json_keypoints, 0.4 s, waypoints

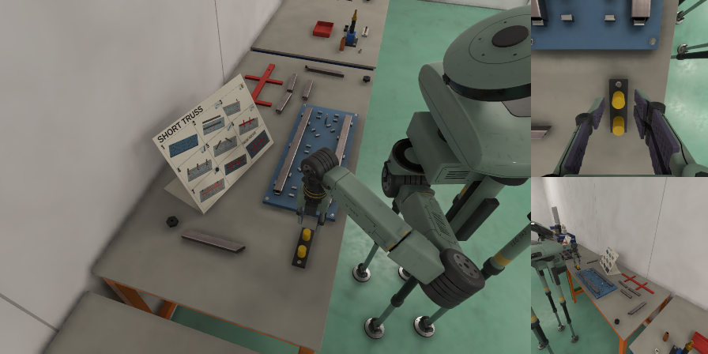R 511 89 94, -1 -1 -100, -94 33 0, 44. Base. Camera 651 625 919, -1 -65 -76, -100 2 0
{"arm": {"points": [511.5, 89.8, 214.1, 541.0, 77.9, 94.0, 480.7, 99.2, 94.1]}, "base": [0.0, 0.0, 0.000]}

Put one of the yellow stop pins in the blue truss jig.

{"arm": {"points": [516.1, 99.3, 204.1, 546.3, 88.5, 84.1, 486.0, 109.7, 84.1]}, "base": [-0.1, -0.2, 0.000]}
